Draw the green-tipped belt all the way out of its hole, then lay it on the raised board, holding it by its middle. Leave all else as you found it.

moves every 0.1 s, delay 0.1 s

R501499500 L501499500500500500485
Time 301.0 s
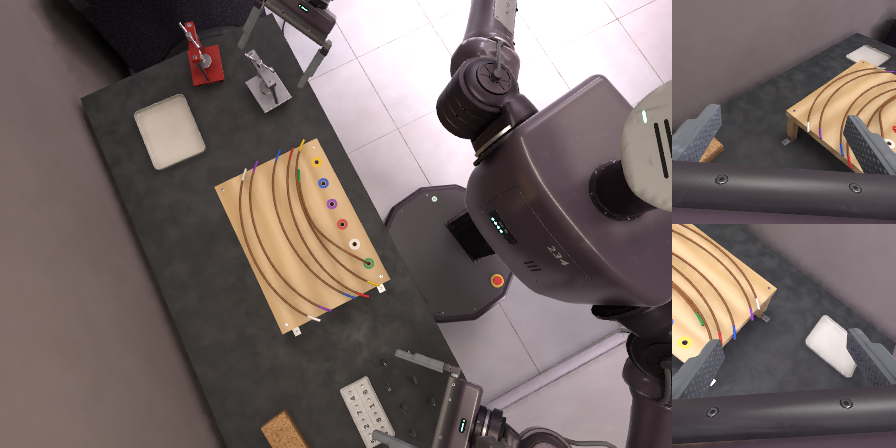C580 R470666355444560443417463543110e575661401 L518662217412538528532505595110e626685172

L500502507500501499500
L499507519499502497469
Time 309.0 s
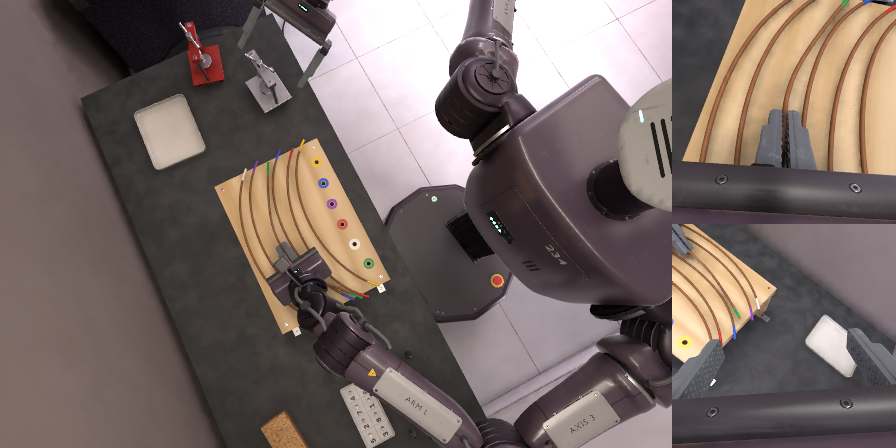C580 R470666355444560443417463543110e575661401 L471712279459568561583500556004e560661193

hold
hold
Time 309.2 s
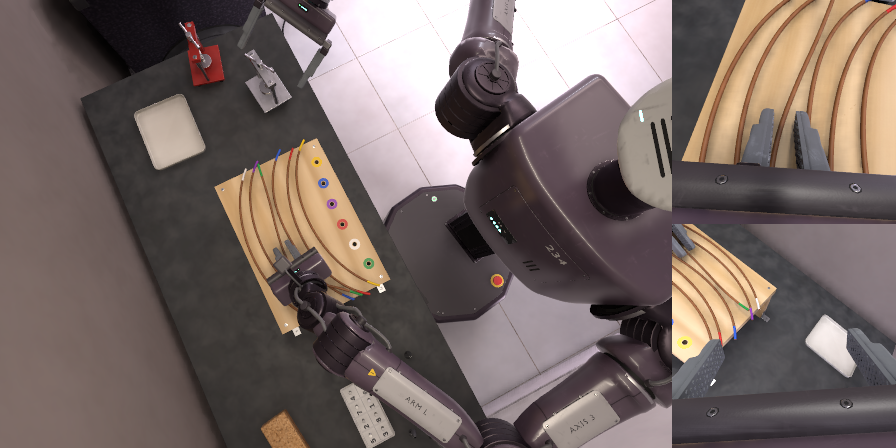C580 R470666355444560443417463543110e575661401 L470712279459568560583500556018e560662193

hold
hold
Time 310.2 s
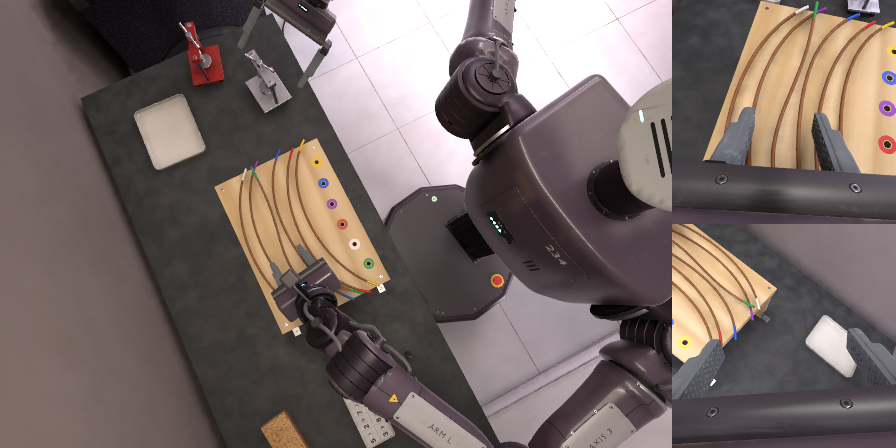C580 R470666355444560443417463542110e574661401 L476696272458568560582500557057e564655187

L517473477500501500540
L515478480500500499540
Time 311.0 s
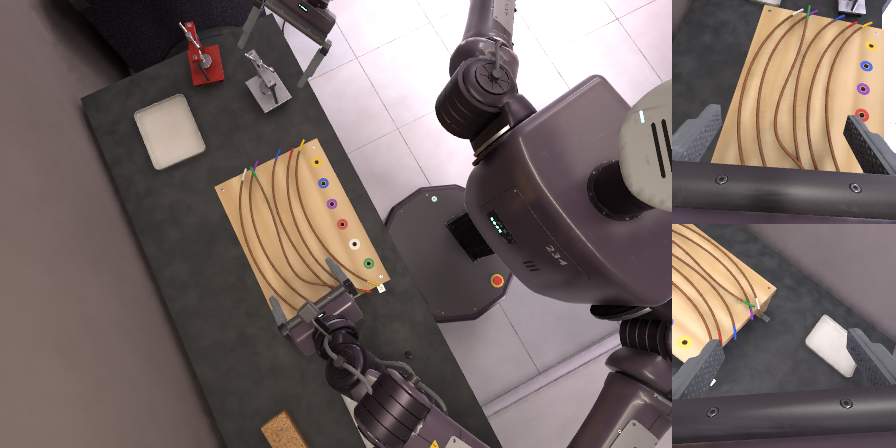C580 R470666355444560443417463543110e574661401 L483684261459568560583500556110e573650178

hold
hold
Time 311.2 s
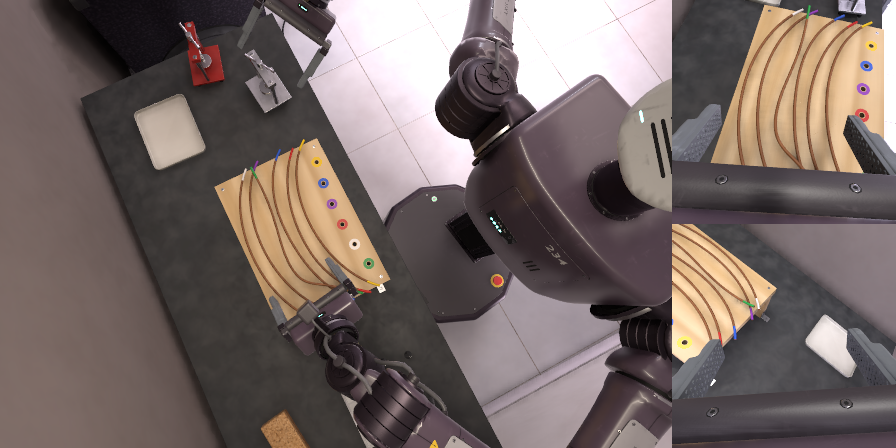C580 R470666355444560443417463543110e574661401 L483684261459568560583500556110e573650178

hold
hold
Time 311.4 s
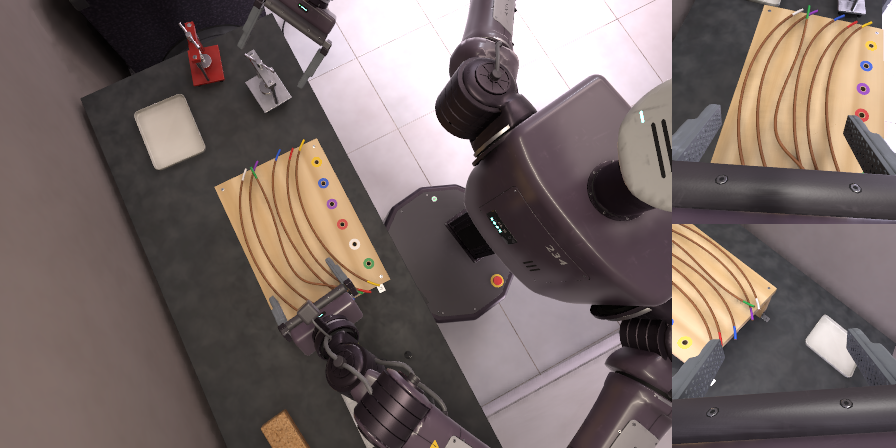C580 R470666355444560443417463543110e574661401 L483684261459568560583500556110e573650178

hold
hold
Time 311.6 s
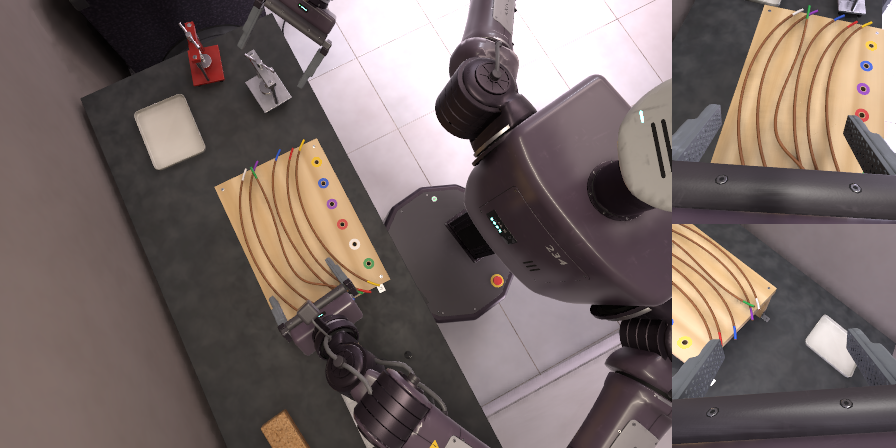C580 R470666355444560443417463543110e574661401 L483684261459568560583500556110e573650178

done
